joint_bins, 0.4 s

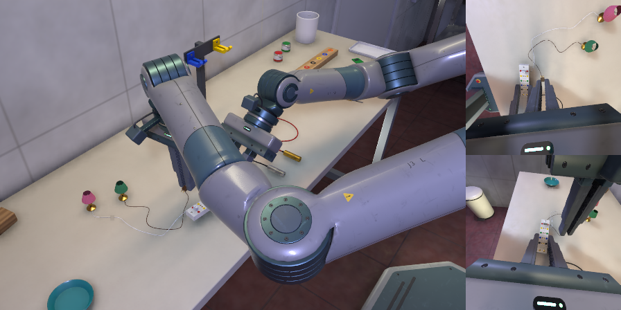R joints 58 -19 -65 63 -122 57 -16, 570 426 35, 8 73 -68, 99 -11 0, 24. L joints 62 57 -52 88 -100 99 -59, 626 449 56, 1 -12 -99, 100 10 0, 9. Torso joints 643. Camera 154 894 654, 48 -61 -63, -78 -62 0

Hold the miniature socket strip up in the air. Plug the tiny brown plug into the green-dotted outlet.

117 138 146 132 171 111 69 0 115 143 153 113 182 118 103 0 128
